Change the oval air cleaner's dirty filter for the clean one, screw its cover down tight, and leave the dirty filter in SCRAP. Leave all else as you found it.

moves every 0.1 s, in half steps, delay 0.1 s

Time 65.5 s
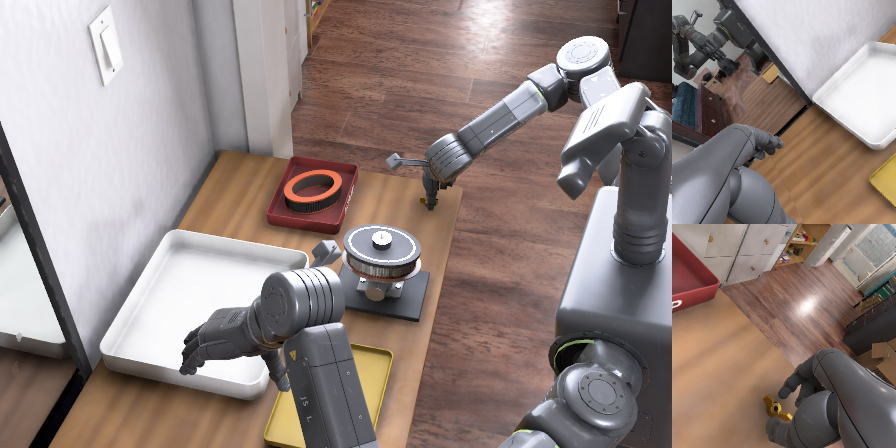C543 R549788570500600500501500600013t515527625i515566626m506543574r490540566l478539560e617708570 L471714405500600500591500459096t515512623i521394624m504394625r487393622l472396602e518705331

R502502500t500504500i501494500
Rt500505500i501493500
Rt500505500i501493500
Rt500505500i501492499
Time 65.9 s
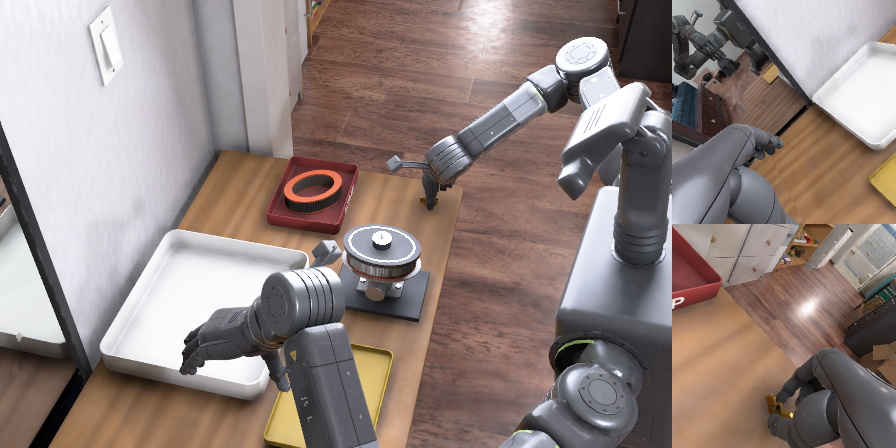C543 R549789571500600501500499600005t515532625i516561626m506543574r490540566l478539560e617708570 L471714404500600500591500459096t515512623i521394624m504394625r487393622l472396602e517705331

R502502498498500500500t500504499i501492498m500500499
Rt501509496i502488495m500500497r500500497l501500498
Rt501515494i503483493
Rm500500497r500500497l501500497
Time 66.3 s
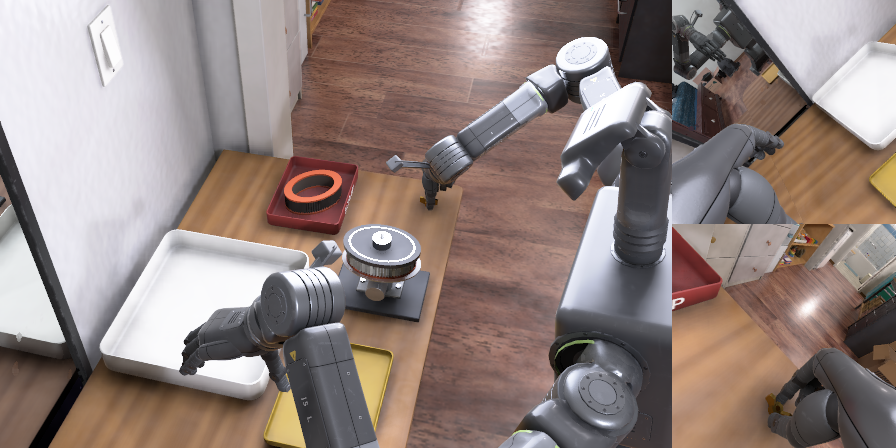C543 R549789571500600500500500600003t515533625i516558626m506543573r490540566l479539559e617708570 L471714404500600500591500459096t515512623i521394624m504394625r487393622l472396602e517705331

Rt501515495m500500497r500500497l501500497
Rm500500497r500500497
R502492498m500500497r500500497l500500498
R501474496m500500497r500500497l500500498
